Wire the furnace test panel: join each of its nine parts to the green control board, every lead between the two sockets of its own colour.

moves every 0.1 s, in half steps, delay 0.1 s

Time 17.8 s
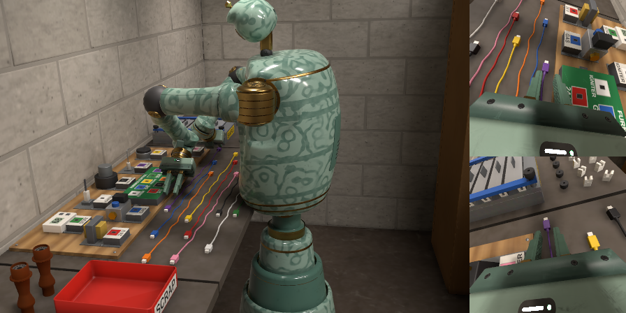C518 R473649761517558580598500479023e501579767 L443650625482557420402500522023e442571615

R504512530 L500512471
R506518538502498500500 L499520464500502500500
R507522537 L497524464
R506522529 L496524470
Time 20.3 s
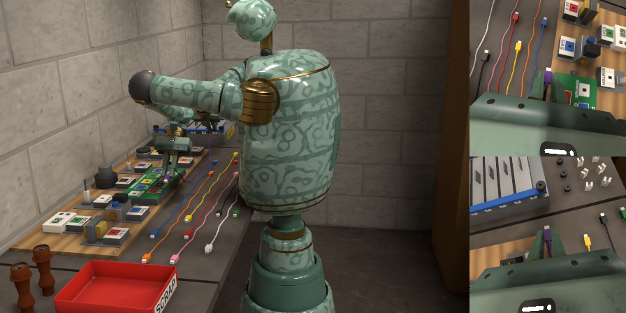C518 R467629759512581557598499479015e515569773 L442631626486581444403499523015e435556591

R421482432451500512500 L478468574549498488500
R412494428449500512500 L473480581549500490500e491548465
R407500423449500512500 L472490585549500490500
R404500419450500514500 L472498585551500490500
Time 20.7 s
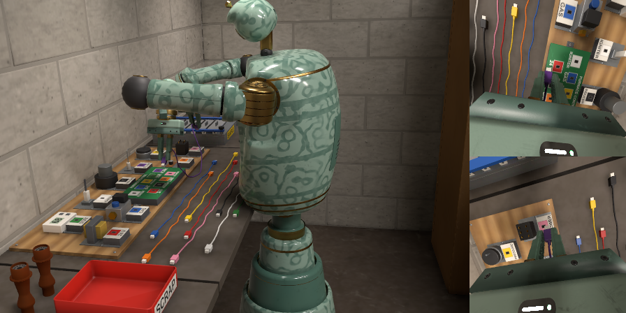C518 R450625744506597523598499480015e506570770 L437625643495597477402500521015e433564584

R404502419452500514500 L472502585551500490500
R402502420451500512500 L470502586551500490500
R402502420449500512500 L471504587551500490500
R407504423450502514500 L472504585551500490500
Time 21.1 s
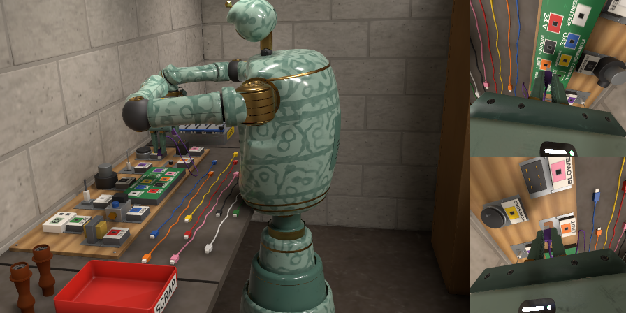C518 R429625725498599486598499480015e494575763 L430624662503599515402500521015e434579582

R416504429452502514500 L477502576549500490500
R429502441456502513500 L480502565545498491500
R446502456463502509500 L486504550539498492500
R458512466475502507500 L489516537527500494500
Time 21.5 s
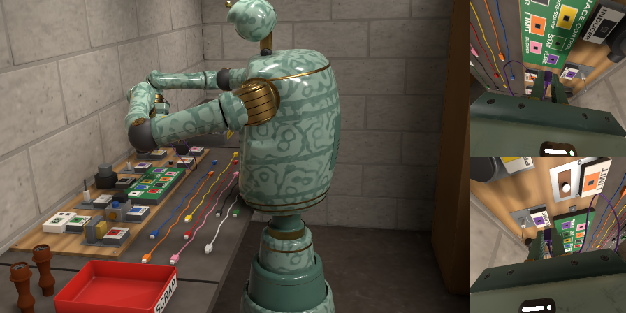C518 R412626711491588453598500480015e486582757 L425625677510588547402500520015e437592583

R463530467486500503500 L493538534516500497500
R472548473494500501500 L495556527
R487566486 L496566513
R497562496 L501558504
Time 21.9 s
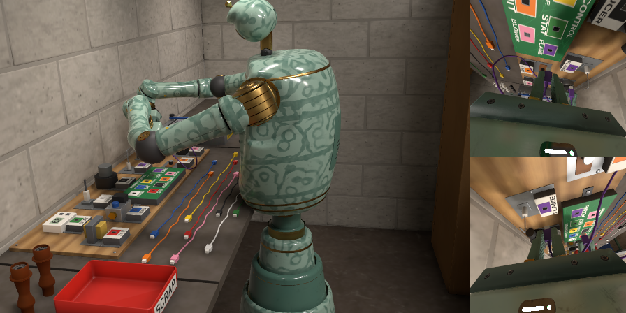C518 R405631705489582444598499480015e482587752 L423632684512582556402501520015e439598585

R502542500 L502536502e515528501
R502522500 L502518500500500502500
L502508498
hold
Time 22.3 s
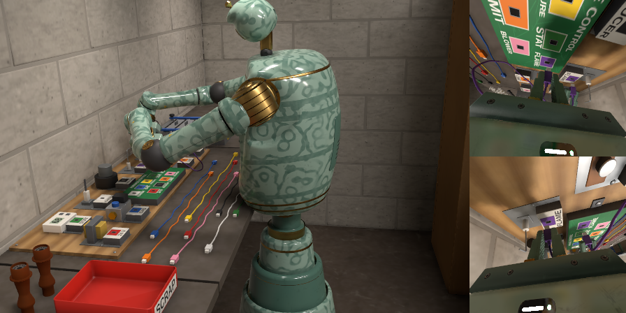C518 R404642705489582444598500480015e482592750 L423641684511582556402500520015e442604586

hold
hold
hold
R505508497 L507512503
R507516495 L511522504
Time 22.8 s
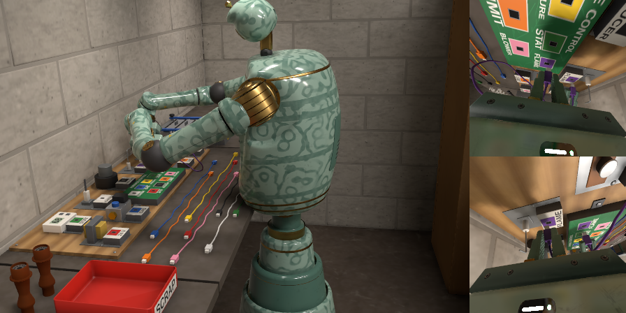C518 R405642704489582444598500480015e482592750 L423642684511582556402500520015e443605586

R505514495 L509518502502500498500
R501506496 L504510501
R500506492 L503508505500500500500
R500508490 L504506509
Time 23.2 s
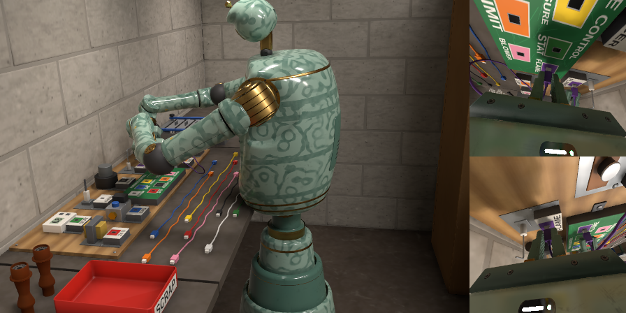C518 R405645703489582444598500480015e483593749 L425645685512582557402501520015e444607586

R502508498500500500500 L501506506
R500506500 L502506500
R500514500 L502512500
R502522500 L502520502
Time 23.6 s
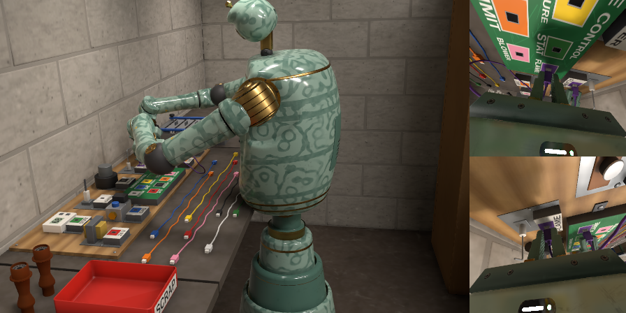C518 R405645703489582443598500480015e482594749 L425646685511582557402500520015e444607587

R502530500 L502530502
R502536500 L502534502
R502536498 L502534502
R502526498 L502526502
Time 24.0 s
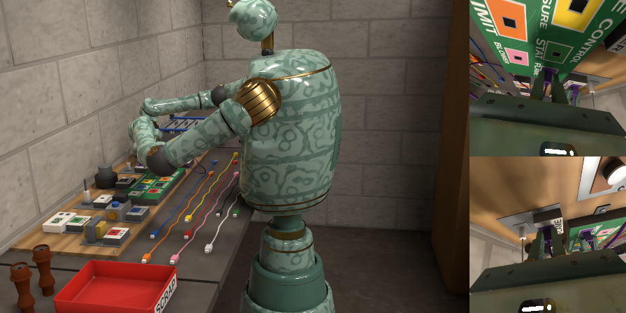C518 R405647703487581443598501479015e483595748 L425648685511581558402499519015e445608587

R500512498 L502512502
R500500498 L502500502
R502496500 L502496502
hold
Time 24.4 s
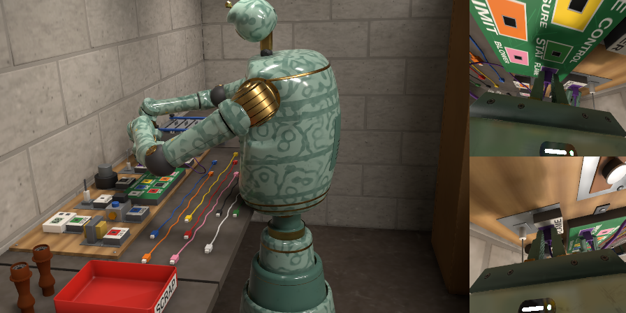C518 R405647703489582444598499480015e483595749 L425648686512582556402501520015e444608587

hold
hold
hold
R502498498500500502510 L502498500500500500510
R502500500500500502508 L502500500502500500508
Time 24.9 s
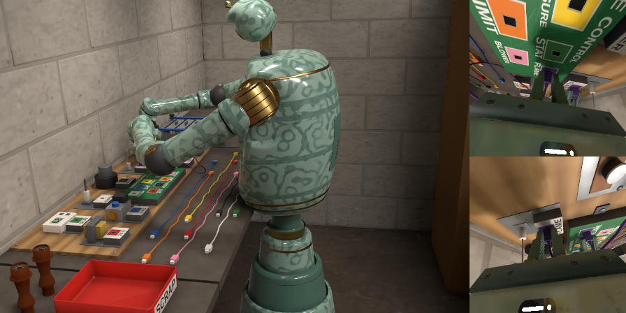C518 R405647703489582444598500480017e483595749 L425648686512582556402500520015e444607588

R502502502 L502502500
R500500502 L500498498500500500500
R501482506 L498476490
R505460515 L498450478
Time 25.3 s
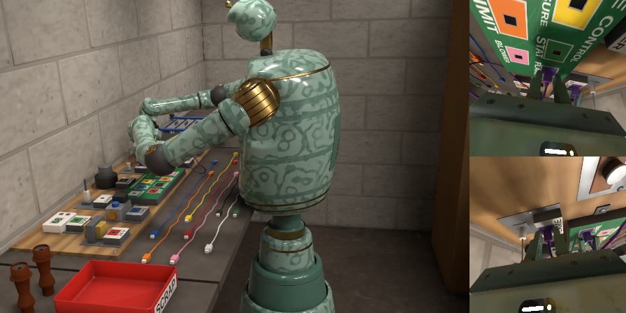C518 R405646703488582444598500480023e483594749 L424645685512582556402501520023e444607587

R511434526504500499500 L498422460496500501500
R518418529509500496500 L499406445490500502500
R530426529523500493500 L501424434475500505500
R541444522537500491500e505436524 L507450425461502508500
